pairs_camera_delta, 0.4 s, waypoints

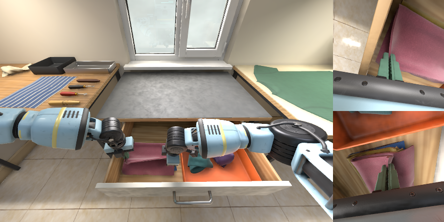R 16 228 546, -10 62 78, 0 78 -62, 3. L -199 221 548, 2 73 68, 99 -13 11, 3. Base. Head 0 43. Camera 611, 0 -73 -68

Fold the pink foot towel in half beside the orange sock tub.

R: position x=+3 y=+14 z=-2 rotation rx=-0.1 ry=+0.4 rz=-0.3 grip=-2 | L: position x=-2 y=+13 z=-3 rotation rx=-0.7 ry=+2.8 rz=+5.9 grip=-3 | base forward=+0 left=+0 turn_left=+0.0
